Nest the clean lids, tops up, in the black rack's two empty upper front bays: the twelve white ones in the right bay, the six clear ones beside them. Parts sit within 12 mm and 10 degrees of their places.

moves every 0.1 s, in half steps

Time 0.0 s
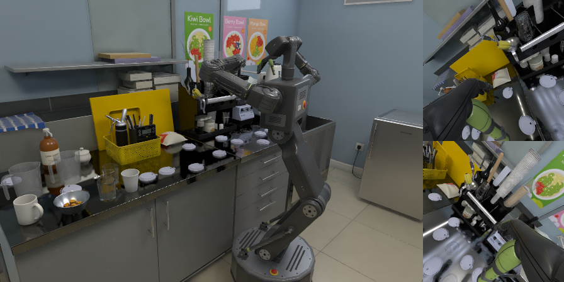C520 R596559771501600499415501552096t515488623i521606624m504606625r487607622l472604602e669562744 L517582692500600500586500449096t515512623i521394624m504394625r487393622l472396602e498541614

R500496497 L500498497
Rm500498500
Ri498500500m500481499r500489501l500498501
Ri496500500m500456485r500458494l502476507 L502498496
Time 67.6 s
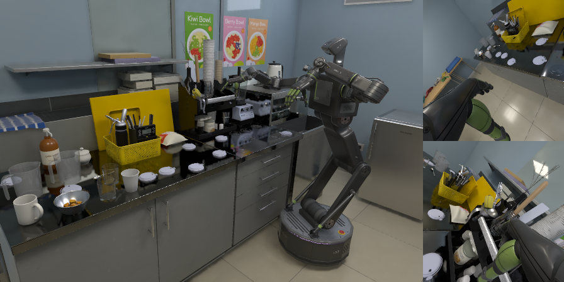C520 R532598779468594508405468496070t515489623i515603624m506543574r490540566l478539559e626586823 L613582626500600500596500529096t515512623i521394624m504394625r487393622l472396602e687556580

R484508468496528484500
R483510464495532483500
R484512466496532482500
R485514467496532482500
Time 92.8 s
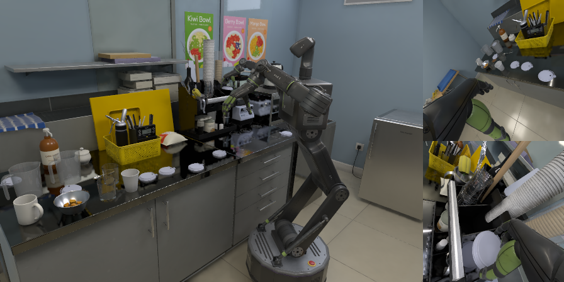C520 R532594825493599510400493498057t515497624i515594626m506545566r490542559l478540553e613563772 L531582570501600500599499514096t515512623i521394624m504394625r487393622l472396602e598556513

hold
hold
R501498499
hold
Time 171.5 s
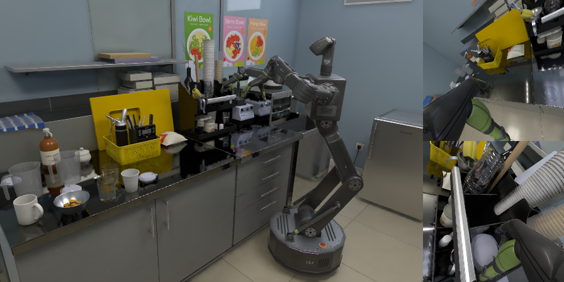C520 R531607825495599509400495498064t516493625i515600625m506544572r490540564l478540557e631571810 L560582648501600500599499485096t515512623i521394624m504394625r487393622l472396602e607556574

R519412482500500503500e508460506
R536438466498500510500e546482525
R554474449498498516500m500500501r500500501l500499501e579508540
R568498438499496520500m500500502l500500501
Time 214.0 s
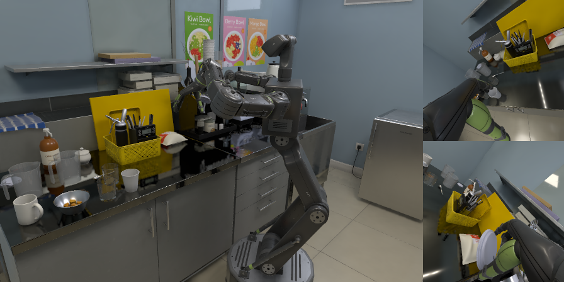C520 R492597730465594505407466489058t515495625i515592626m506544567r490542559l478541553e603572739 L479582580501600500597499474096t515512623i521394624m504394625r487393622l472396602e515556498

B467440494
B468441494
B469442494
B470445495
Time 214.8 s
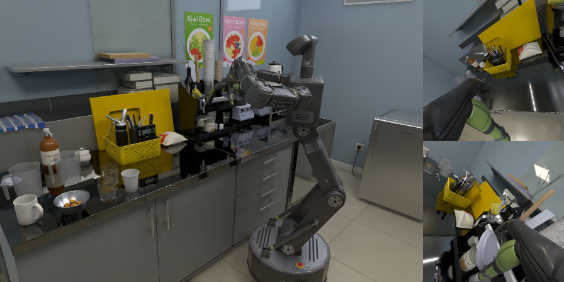C520 R534598771466594506406466492058t515495625i515592626m506544567r490542559l478541553e645573778 L515582622501600500596499471096t515512623i521394624m504394625r487393622l472396602e550556540

B478459496
B480462496
B481466496
B483469497
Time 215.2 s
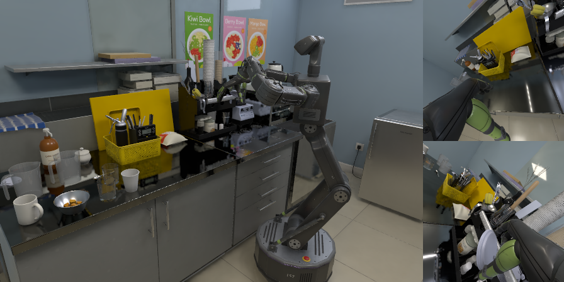C520 R548598785466594506406466493058t515495625i515592626m506544567r490542559l478541553e660573791 L528582636501600500595499470096t515512623i521394624m504394625r487393622l472396602e562556554

B485473498
B488477498
B490481498
B492485498
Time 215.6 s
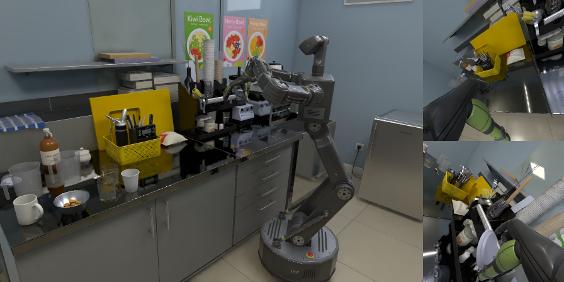C520 R557598793466594507406466494058t515495625i515592626m506544567r490542559l478541553e670573799 L536582644500600500595499470096t515512623i521394624m504394625r487393622l472396602e570556563

B494489499
B496493499
hold
hold
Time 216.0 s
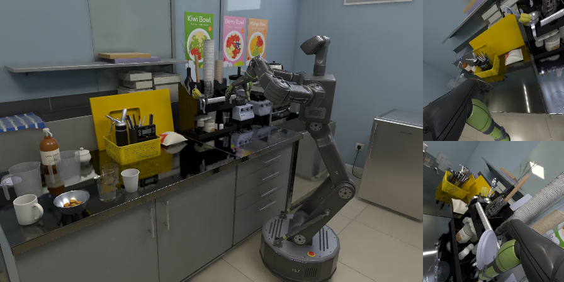C520 R559598796466594507406466494058t515495625i515592626m506544567r490542559l478541553e673573801 L538582646500600500595499469096t515512623i521394624m504394625r487393622l472396602e573556566

hold
hold
hold
hold
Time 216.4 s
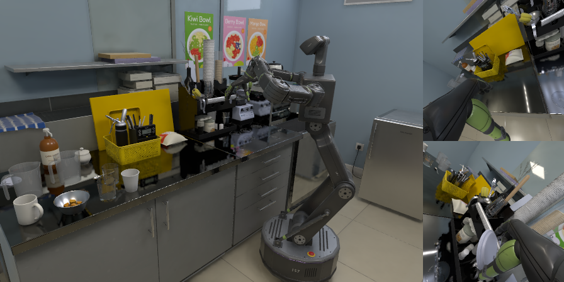C520 R559598795466594507406466494058t515495625i515592626m506544567r490542559l478541553e673573801 L538582646501600500595499469096t515512623i521394624m504394625r487393622l472396602e572556566

R493492510500500497500
R477488522502500493500
R455488543502502487500
R439490561502504484500
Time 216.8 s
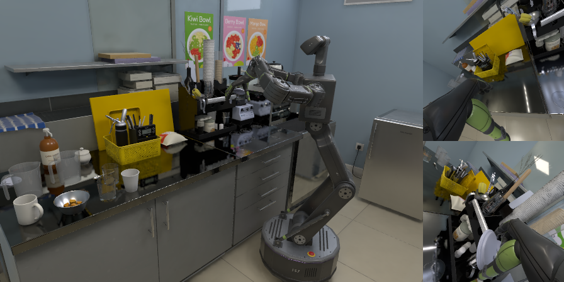C520 R552596802472596508404473495058t515495625i515592626m506544567r490542559l478541553e665574802 L538582646500600500595500469096t515512623i521394624m504394625r487393622l472396602e572556566

R430488572502504482500
R429486573503504480500
R436486566505502482500
R443488559505502485500
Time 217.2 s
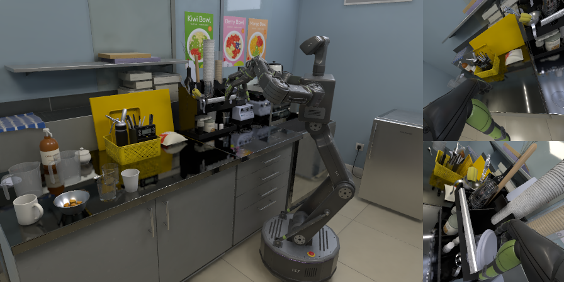C520 R538594818487599509401487496058t515495625i515592626m506544567r490542559l478541553e640573798 L538582646501600500595499469096t515512623i521394624m504394625r487393622l472396602e573556566

R455490548505504487500
R468492533503504492500
R482494519503502494500
hold
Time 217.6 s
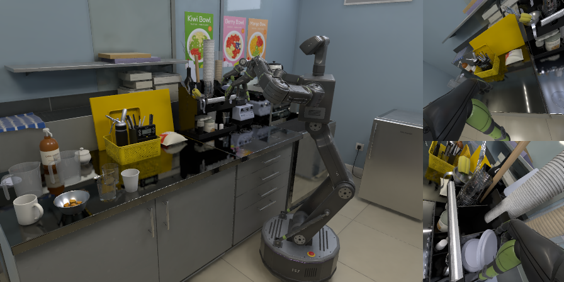C520 R531593824493599510400493497058t515495625i515592626m506544567r490542559l478541553e624567791 L538582646501600500595499469096t515512623i521394624m504394625r487393622l472396602e573556566

R501496501
hold
hold
R501500499501500501500
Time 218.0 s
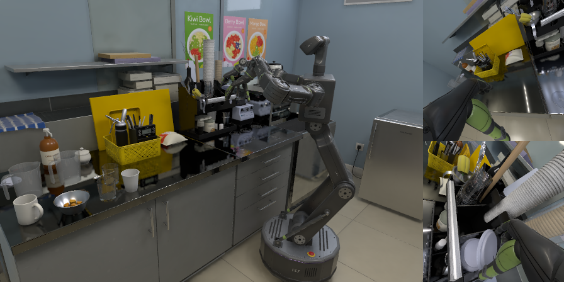C520 R531593825493599511400493498058t515495625i515592626m506544567r490542559l478541553e624567790 L538582646500600500595500469096t515512623i521394624m504394625r487393622l472396602e573556566

R501502499503500503500
R500502500503500503500
R501502501504500504500
R501506499
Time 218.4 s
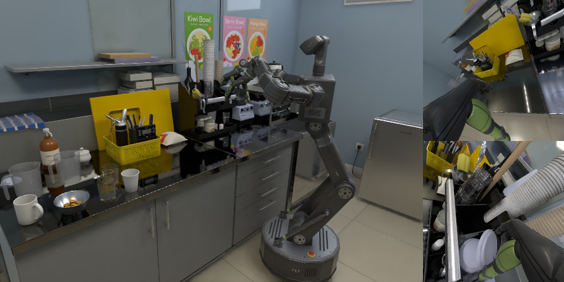C520 R531594825490599514400491497058t515495625i515592626m506544567r490542559l478541553e625568791 L538582646501600500595499469096t515512623i521394624m504394625r487393622l472396602e573556566

R501514499
R500522497
R501530499
R501530499e504510502
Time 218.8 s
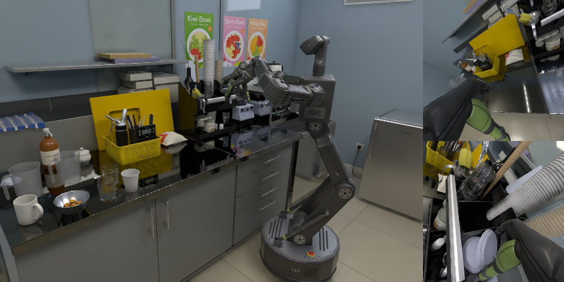C520 R531600825490599514400491497058t515495625i515592626m506544567r490542559l478541553e626571792 L538582646501600500595499469096t515512623i521394624m504394625r487393622l472396602e573556566

R501528499
R501522499
R503520497
R501518499499500499500
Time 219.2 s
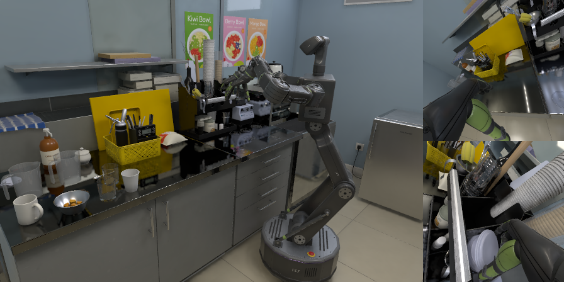C520 R530606825490599513400491497058t515495625i515592626m506544567r490542559l478541553e627573792 L538582646501600500595499469096t515512623i521394624m504394625r487393622l472396602e573556566

R501518499
R501518499499500499500
R503516500499500499500
R503512500
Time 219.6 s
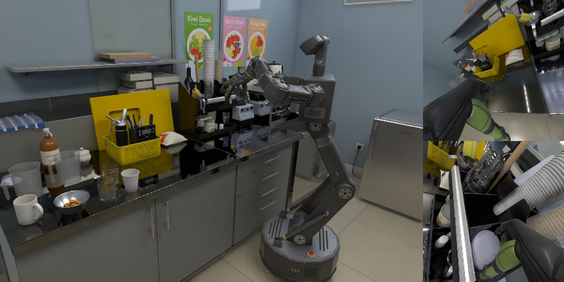C520 R530610825492599512400492497058t515495625i515593626m506544567r490542559l478541553e626574791 L538582646501600500595499469096t515512623i521394624m504394625r487393622l472396602e573556566

hold
hold
Ri500495500
Rt500502500i500498500
Rt500499500i500501500
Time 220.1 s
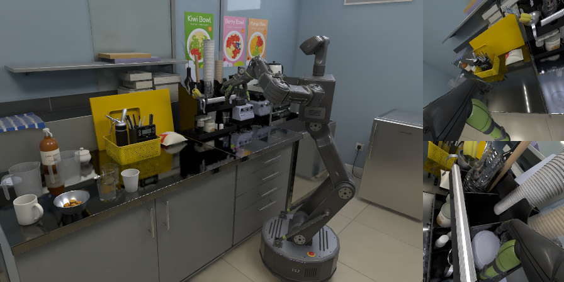C520 R530610825492599512400492497058t515495625i515593625m506544567r490542559l478541553e626575791 L538582646501600500595499469096t515512623i521394624m504394625r487393622l472396602e573556566

Rt500497499i500502500
Ri500503500
Rt500499500i500507500m500500503r500500502l500500502
Rt500499500
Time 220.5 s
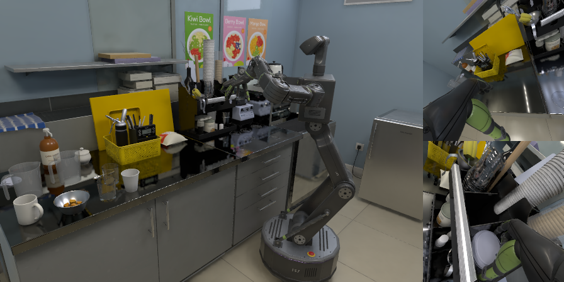C520 R530610826492599512400492497062t515494625i515598626m506544567r490542559l478541554e626575791 L538582646501600500595499469096t515512623i521394624m504394625r487393622l472396602e573556566

R503496497
Rr500499501l500499501
Rr500499501
hold
R503494497
R503492497t499499500
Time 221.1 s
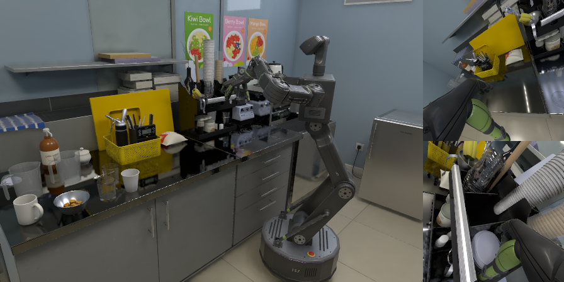C520 R530610825492599512400492497064t516493625i515601625m506544570r490541561l478540556e626575791 L538582646501600500595499469096t515512623i521394624m504394625r487393622l472396602e573556566

R501478499
R503458497
R512438489500500503500
R525424477500498506500
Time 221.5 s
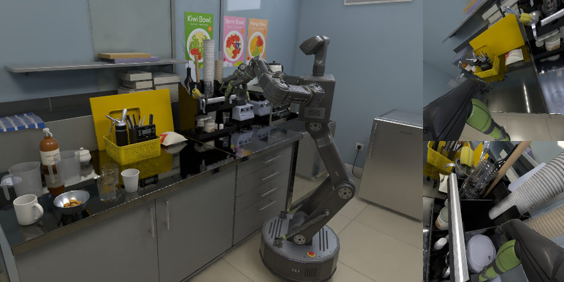C520 R531600824490599512400490497064t515493625i515601625m506544570r490541561l478540556e627572792 L538582646501600500595499469096t515512623i521394624m504394625r487393622l472396602e573556566

R541440464498498510500m500500502r500500502l501500502
R554472449498498513500m500500503
R564500440497498514500t500499500i500501500m500500504r500500502e601518534
R570508431497496517500r500500502l500500502
